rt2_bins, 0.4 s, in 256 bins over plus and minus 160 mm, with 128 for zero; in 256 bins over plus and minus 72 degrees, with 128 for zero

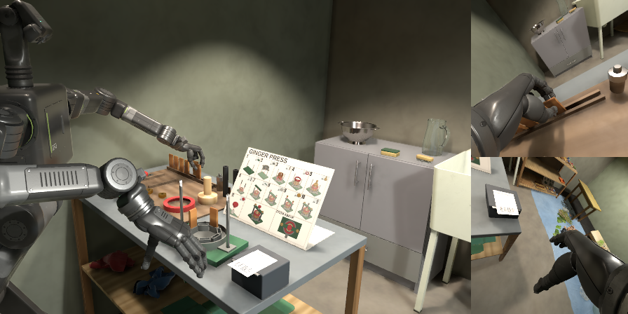R 401 -403 991, 0 0 -100, 99 -17 0, 96, tips 15 -12 123, 21 106 124, 4 106 125, -13 107 122, -28 104 102. L 487 605 885, 25 1 -97, -79 -58 -20, 15, tips 15 -31 124, 24 -61 125, 6 -61 125, -10 -40 66, -22 -39 60. Base. Camera 435 -1117 1434, 13 95 -28, 99 -13 1

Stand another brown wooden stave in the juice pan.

0 128 128 128 128 128 128 0 128 128 128 128 128 128 128 128 128 128 128 128 128 128 128 128 128 128 128 128 128 244 128 125 128 128 132 129 128 133 129 128 128 128 128 128 128 128 128 128
